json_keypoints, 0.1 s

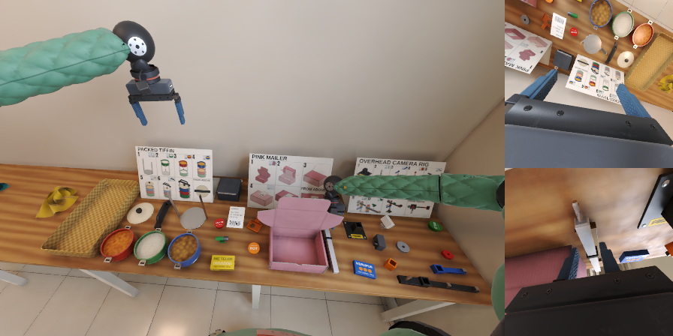R 564 -395 55, -50 8 -86, -14 -99 -1, 38. L 699 244 565, 0 0 -100, 0 100 0, 110. Base. Camera 147 -7 864, 72 -5 -69, -7 -100 0
{"right": {"points": [623.7, -404.7, 158.2, 567.7, -366.6, 55.0, 559.5, -424.2, 54.6]}, "left": {"points": [698.8, 243.3, 685.4, 698.4, 308.5, 565.5, 698.6, 178.5, 565.2]}, "base": [0.0, 0.0, 0.000]}

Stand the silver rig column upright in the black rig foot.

{"right": {"points": [614.6, -403.5, 142.7, 558.8, -365.5, 39.3, 550.5, -423.1, 39.0]}, "left": {"points": [699.1, 243.4, 685.2, 698.6, 308.6, 565.3, 698.7, 178.6, 565.1]}}
